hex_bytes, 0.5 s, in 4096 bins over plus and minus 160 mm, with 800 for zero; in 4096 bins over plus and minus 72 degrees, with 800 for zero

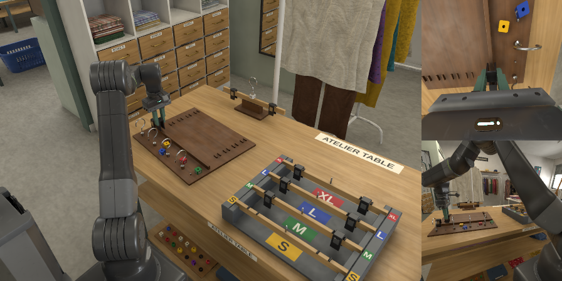R -256 756 1178, 0 100 0, -77 0 -64, 21. Base. Camera 834, -3 59 80, 100 5 0

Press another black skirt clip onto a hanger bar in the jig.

CA783D5D17FA8047EBFF2800800800
